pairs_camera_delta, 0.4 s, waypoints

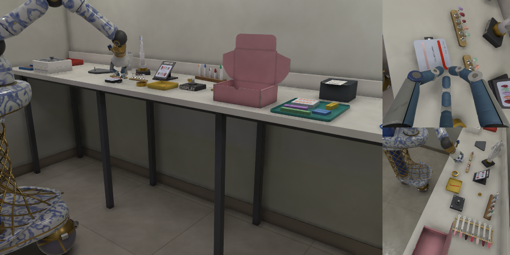R -368 -284 1908, -13 53 84, 97 -9 21, 13, tips 0 -15 147, 12 7 147, -12 7 147. Base. Camera 1153, -1 -95 -30

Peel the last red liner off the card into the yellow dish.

position x=-4 y=+12 z=+22 rotation rx=-0.2 ry=+0.1 rz=-0.1 grip=-1 index index_x=+0 index_y=+0 index_z=+0 middle middle_x=+0 middle_y=+0 middle_z=+0
